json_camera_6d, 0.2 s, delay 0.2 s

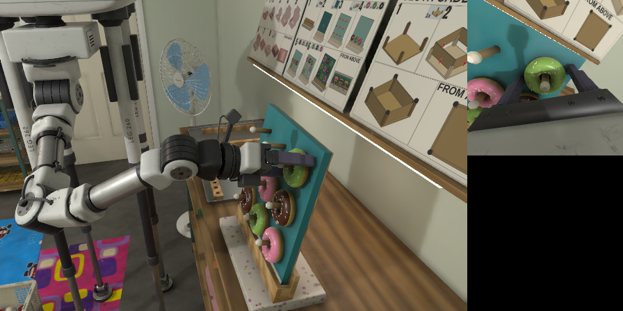R 119 22 674, 95 8 30, 31 -26 -92, 89. Base. Camera 1430, -2 -90 -44
{"arm": {"position": [0.119, 0.022, 0.674], "rotation": [-0.001, -0.963, 0.268, 0.309, -0.255, -0.916], "gripper": 0.089}, "base": [0.000, 0.000, 0.000]}

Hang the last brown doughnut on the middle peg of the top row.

{"arm": {"position": [0.064, 0.019, 0.666], "rotation": [0.006, -0.963, 0.268, 0.326, -0.252, -0.911], "gripper": 0.089}, "base": [0.000, 0.000, 0.000]}
